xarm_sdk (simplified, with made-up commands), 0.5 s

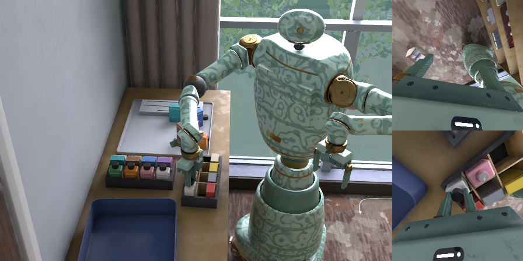R 572 -42 97, 0 0 -100, -95 -32 0, 27. L 284 358 217, 0 0 -100, 0 -100 0, 110. Base. Camera 1517 1092 1352, -54 -62 -57, -76 65 0
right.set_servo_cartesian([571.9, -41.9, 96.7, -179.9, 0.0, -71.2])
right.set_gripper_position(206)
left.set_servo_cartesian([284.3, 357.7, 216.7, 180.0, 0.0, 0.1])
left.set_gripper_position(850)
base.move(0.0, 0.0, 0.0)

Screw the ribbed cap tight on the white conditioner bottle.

right.set_servo_cartesian([572.3, -41.7, 97.2, -179.9, 0.0, -76.2])
right.set_gripper_position(155)
left.set_servo_cartesian([284.2, 357.7, 216.8, 180.0, 0.0, 0.0])
base.move(-0.1, -0.1, 0.0)
